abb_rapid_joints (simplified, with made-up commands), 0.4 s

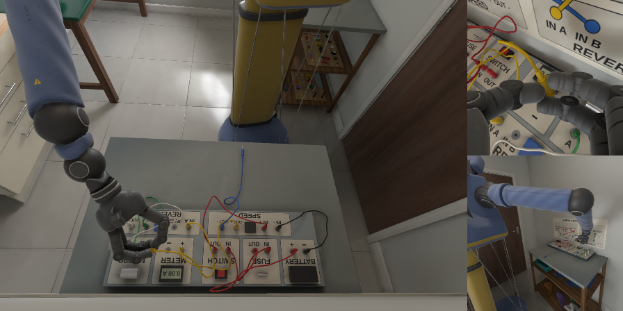R joints 54 75 -81 87 -20 10 173, 829 -613 146, 63 36 -69, 36 -92 -16, 0, tips 0 -12 159, 15 11 161, -15 1 158. Torso joints 888. Base. Camera 961 -482 793, -49 17 -86, 21 97 8
MoveAbsJ [54.3,75.1,-81.0,86.6,-20.2,9.6,172.7], v10, fine, tool0;
g_MoveTo 0.0;
Set_thumb [0.0,-11.5,159.3];
Set_index [15.2,11.0,160.9];
Set_middle [-15.2,1.4,157.9];
Set_torso [887.6];
Set_base [0.0,0.0,0.0];

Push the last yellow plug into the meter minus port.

MoveAbsJ [41.6,70.6,-66.3,81.3,-22.1,10.0,172.1], v150, fine, tool0;
Set_thumb [0.0,-8.3,158.1];
Set_index [15.2,2.5,155.3];
Set_middle [-15.2,1.2,157.7];
Set_torso [891.6];
